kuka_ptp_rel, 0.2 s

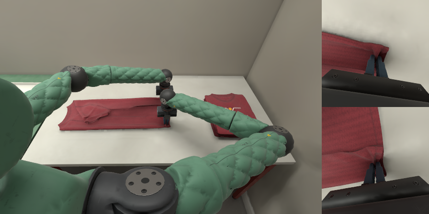R joints 60 63 -78 117 -109 83 51, 645 -330 817, 0 0 -100, 5 -100 0, 6. L joints 85 -11 -108 54 96 -73 -112, 833 -322 817, 0 0 -100, 4 -100 0, 7. Torso joints 685. Base. Camera -12 -269 1625, 70 -3 -72, -2 -100 2

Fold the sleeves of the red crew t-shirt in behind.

R: PTP_REL {A1 0.18, A2 -0.01, A3 0.15, A4 0.24, A5 0.17, A6 0.29, A7 0.17}
R: GRIP(0.0)
L: PTP_REL {A1 0.32, A2 0.36, A3 0.17, A4 0.66, A5 -0.03, A6 -0.17, A7 0.25}
L: GRIP(0.0)
